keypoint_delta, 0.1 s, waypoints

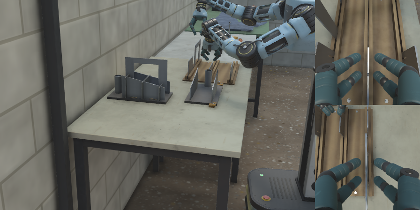R 236 397 2298, -12 88 -46, -97 0 25, 21, tips 19 -19 131, 19 19 131, -19 19 131, -19 -19 131. L 290 485 2078, 14 80 58, 97 0 -24, 21, tips 18 19 131, 19 -19 131, -19 -19 131, -19 19 131. Base. Camera 597, 0 35 94, 100 -1 0

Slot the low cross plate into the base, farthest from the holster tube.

R501500501504500499495500501i500500500m500500500 L500513499496499502504499499t500497500i500502500m500503500r500497500 B500500500
